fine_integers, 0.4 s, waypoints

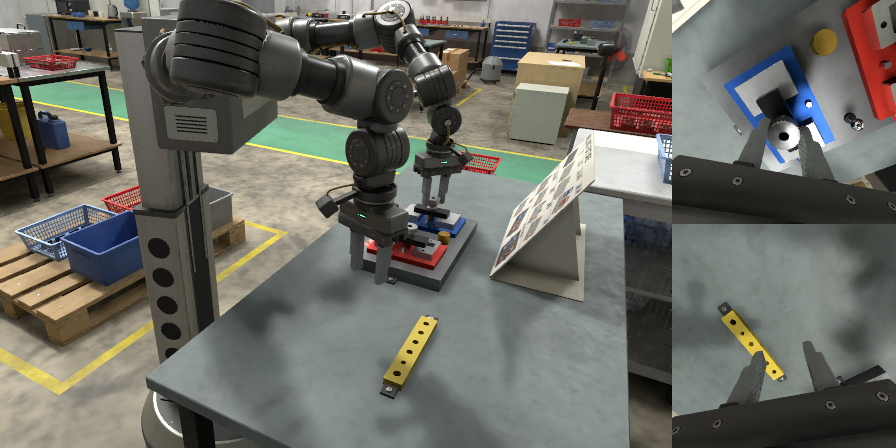R 461 -431 1002, 0 0 -100, -79 62 0, 46. L 578 37 949, 0 0 -100, -87 -50 0, 35. Base. Camera 513 -1127 1422, -14 89 -44, 98 17 3
46103,-43106,100244,13696,-28252,-51,4566,57844,3732,94895,27185,-15728,-14,3466,0,0,0

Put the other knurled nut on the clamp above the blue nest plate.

46075,-43080,100234,13694,-28252,-46,4566,57752,3732,94835,17649,-25990,-23,2482,0,0,-1
